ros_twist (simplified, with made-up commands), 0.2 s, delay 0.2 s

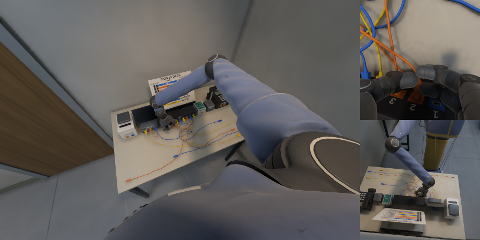R 738 -190 25, 9 -25 -96, -3 97 -26, 0, tips 0 -14 160, 15 2 160, -15 10 161. Base. Camera 127 -34 937, 56 -23 -79, -38 -92 0

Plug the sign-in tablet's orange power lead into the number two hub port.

twist: {linear: {x: 0.014, y: 0.002, z: -0.001}, angular: {x: 0.00, y: 0.00, z: 0.00}}
gripper: {position: 0.000}
thumb: {thumb_x: 0.000, thumb_y: 0.000, thumb_z: 0.000}
index: {index_x: 0.000, index_y: 0.000, index_z: 0.000}
middle: {middle_x: 0.000, middle_y: 0.000, middle_z: 0.000}
cmd_vel: {linear: {x: 0.000, y: 0.000}, angular: {z: 0.00}}
